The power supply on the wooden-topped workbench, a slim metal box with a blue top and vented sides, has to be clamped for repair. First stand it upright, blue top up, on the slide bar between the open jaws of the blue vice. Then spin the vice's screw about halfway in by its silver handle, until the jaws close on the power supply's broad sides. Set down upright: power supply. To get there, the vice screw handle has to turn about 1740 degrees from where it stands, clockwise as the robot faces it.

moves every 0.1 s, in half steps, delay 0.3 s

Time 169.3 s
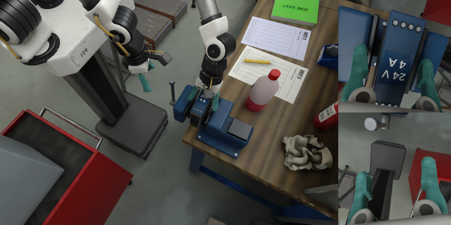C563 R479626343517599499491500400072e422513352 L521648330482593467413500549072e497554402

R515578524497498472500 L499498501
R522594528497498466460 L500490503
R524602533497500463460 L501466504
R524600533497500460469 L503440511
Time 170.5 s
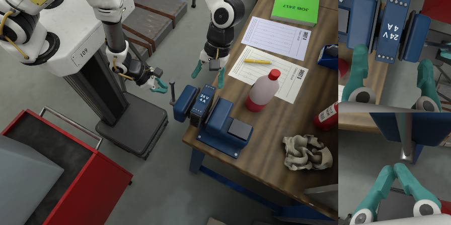C563 R491660354574567488485499401000e461550360 L525629345482593467413501549072e494537417

R537508503495508463500 L518488592501502501500
R550512496497504483500 L515490575
R548514492 L507494544
R537510492
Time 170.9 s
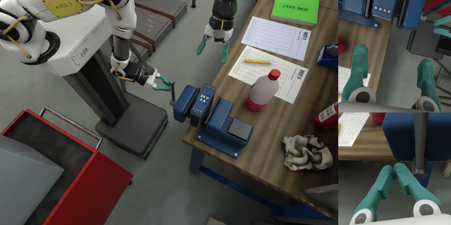C563 R496661357590538478476499403000e466565364 L529627363482593467413501549072e494532427

R518506493
hold
hold
L496498501
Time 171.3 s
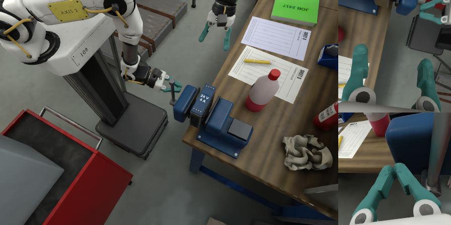C563 R504664356592531476475500403000e466570364 L531626373481593467413500550072e493531432

hold
R490488487
R478470466
R461468435
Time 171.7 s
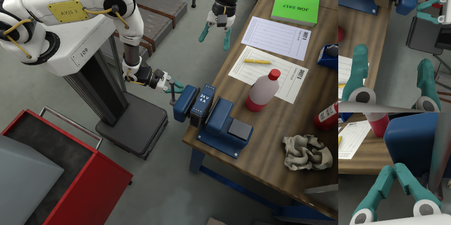C563 R505664356592531476475500403000e466570363 L531626373481593468413500550072e493531432

R448482408
R444520398
R450562406
R468598439
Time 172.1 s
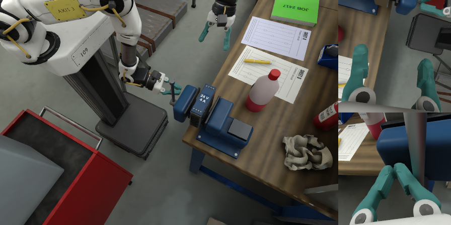C563 R502660350592531476475500403000e466566361 L531626374481593468413500550072e493531432

R487616479 L499498499
R511610526
R531592565
R549550592
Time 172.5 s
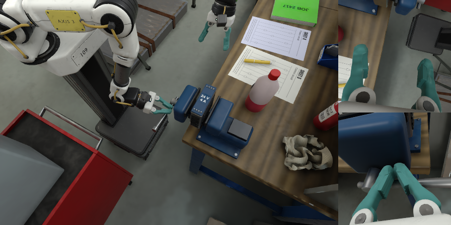C563 R494669334592531476475500403000e467578353 L531626373481593468413500550072e493531432

R557506606
R556456599
R546414581
R525388540
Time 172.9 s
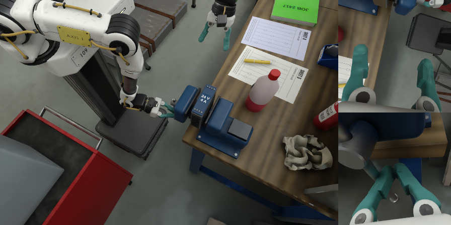C563 R499687342592530476475500403000e465593355 L531625373481593468413500550072e493531432

R501376499 L497498500
R480390455
R459418416
R447468395
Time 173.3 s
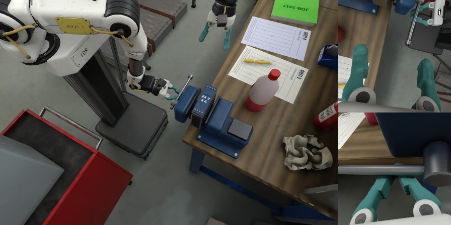C563 R506675356592532476475500403000e467581361 L531626373481593468413500550072e493531432

R444518389
R454566411 L497498497
R469602443
R493614490
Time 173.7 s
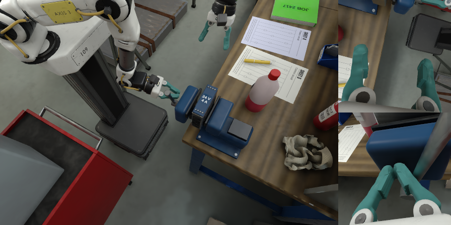C563 R500660345592531476475500403000e466566354 L531625374481593467413500550072e493531432

R513610533
R535582572
R552548598
R559496605
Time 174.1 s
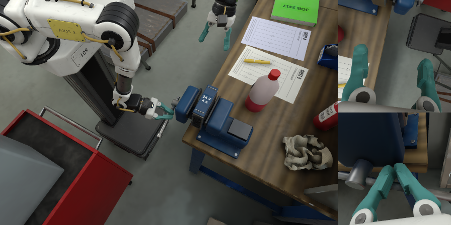C563 R495676332592530476475500403000e466584348 L531625373481593468413500550072e493531432

R556450602
R542406574
R522380537 L499498501
R499378490 L497498500
